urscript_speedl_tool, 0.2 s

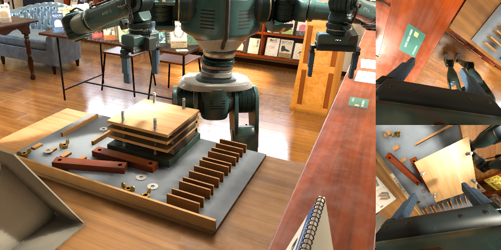R -129 340 1097, 0 100 0, 59 0 81, 110. L 439 339 1137, 0 100 0, -99 0 13, 110. Base. Camera 603, 1 42 91, 100 -2 0

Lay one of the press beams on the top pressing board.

speedl(in_tool([0.011, -0.040, 0.025, 0.00, 0.00, -0.09]), a=5) # right
rq_move(93) # right
speedl(in_tool([0.000, 0.000, 0.000, 0.00, 0.00, 0.00]), a=5) # left
rq_move(0) # left
set_base([0.000, 0.000, 0.00])
